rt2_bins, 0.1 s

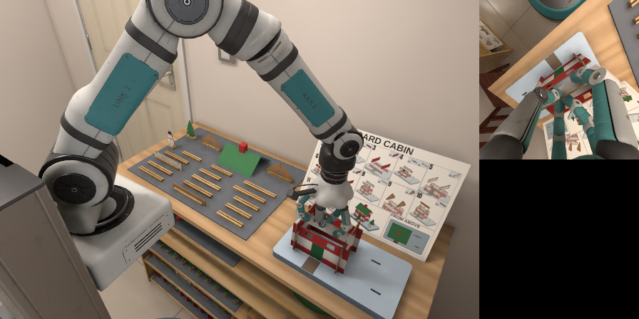R 419 -370 973, 0 0 -100, 100 -10 0, 2, tips 0 -6 146, 41 -13 147, 6 9 146, -7 9 145, -41 -13 147. Base. Camera -161 -499 1577, 67 45 -59, 55 -84 -1

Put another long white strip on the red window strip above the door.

0 128 128 127 127 130 128 255 128 128 128 128 128 128 128 128 128 128 128 128 128 128 128 128 128 128
